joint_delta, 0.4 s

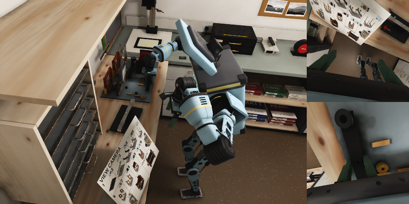R joints 80 76 -76 114 79 -81 -43, 393 -403 37, 0 0 -100, 99 -16 0, 29. L joints 143 68 -83 132 115 -104 67, 317 289 353, 26 0 -97, 0 -100 0, 110. Torso joints 478. Base. Camera 456 1071 1175, -5 -73 -68, -100 4 3

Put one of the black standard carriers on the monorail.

R527502524513527456491471 L500500500500500500499500
